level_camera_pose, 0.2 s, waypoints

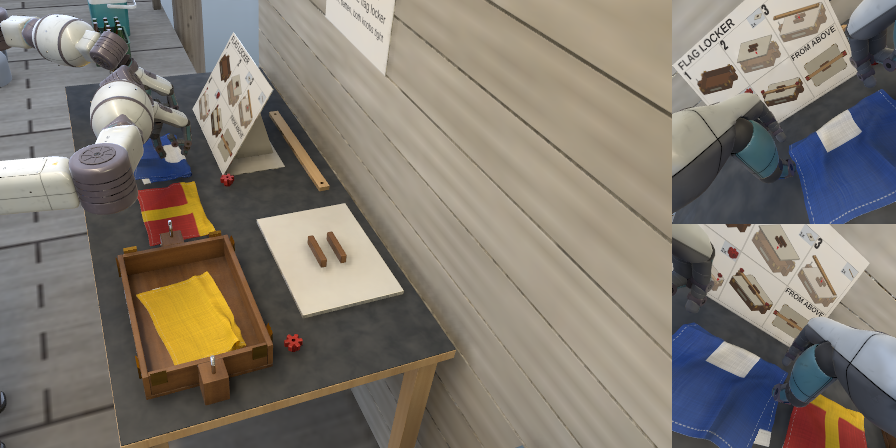R -397 984 1541, 0 100 -2, 93 1 36, 24, tips 21 28 153, 22 89 155, 9 54 93. L -473 984 1721, 1 100 0, -93 1 -37, 22, tips 22 -29 153, 23 -88 155, 8 -55 93. Base. Camera 1050, 5 62 78, 100 -7 0
R401746635500600498593501536024t500500500i500500500m500500500 L382746680501600500407501463022t500500500i500500500m500500500 B500500500

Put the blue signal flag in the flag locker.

R404753636500600499593501537025t500499500 L386753680501600501408501462022
